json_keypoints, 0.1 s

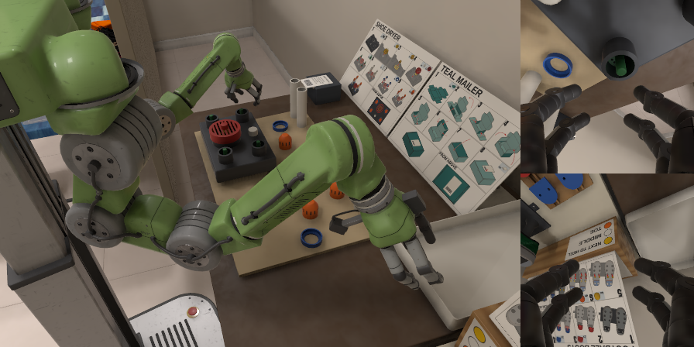R 447 -491 314, 44 -36 -82, 62 78 0, 60, tips 18 -38 147, 18 38 147, -18 38 147, -18 -38 147. L 567 398 150, 34 30 -89, -66 75 1, 57, tips 18 36 147, 18 -37 147, -18 -28 147, -18 28 147. Base. Camera 64 -731 839, 33 69 -65, 88 -47 -6
{"right": {"points": [393.8, -448.3, 412.9, 421.8, -522.5, 314.4, 471.8, -460.1, 314.0], "thumb": [18.4, -38.1, 146.8], "index": [18.4, 37.8, 146.5], "middle": [-18.4, 37.8, 146.5], "ring": [-18.4, -37.9, 146.5]}, "left": {"points": [527.3, 362.1, 257.2, 542.2, 427.2, 150.4, 592.8, 369.4, 149.8], "thumb": [18.4, 36.3, 147.2], "index": [18.4, -36.5, 146.6], "middle": [-18.4, -27.9, 146.8], "ring": [-18.4, 28.1, 146.6]}, "base": [0.0, 0.0, 0.000]}

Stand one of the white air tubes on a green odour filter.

{"right": {"points": [394.7, -448.6, 412.6, 422.5, -522.8, 314.0, 472.6, -460.2, 313.6], "thumb": [18.4, -38.4, 146.9], "index": [18.4, 38.2, 146.6], "middle": [-18.4, 38.2, 146.5], "ring": [-18.4, -38.2, 146.6]}, "left": {"points": [578.2, 346.2, 294.1, 592.5, 402.7, 184.2, 635.8, 353.2, 184.0], "thumb": [18.4, 30.4, 147.1], "index": [18.4, -30.6, 146.6], "middle": [-18.4, -29.7, 146.8], "ring": [-18.4, 29.7, 146.5]}}
